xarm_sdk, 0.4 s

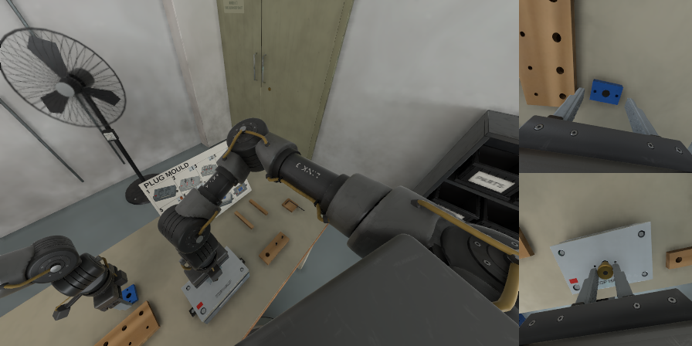R 346 13 117, 0 0 -100, 34 -94 0, 27. L 451 303 42, 0 0 -100, 98 20 0, 73. Base. Camera 124 -37 733, 65 -33 -69, -45 -89 0
right.set_servo_cartesian([346.3, 13.3, 117.0, 180.0, -0.1, 19.7])
right.set_gripper_position(207)
left.set_servo_cartesian([451.5, 302.6, 42.5, 180.0, -0.1, 101.6])
left.set_gripper_position(566)
base.move(0.0, 0.0, 0.0)

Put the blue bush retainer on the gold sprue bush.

right.set_servo_cartesian([345.4, 14.0, 116.9, 180.0, 0.0, 19.7])
right.set_gripper_position(0)
left.set_servo_cartesian([451.8, 302.9, 40.3, 180.0, -0.1, 101.6])
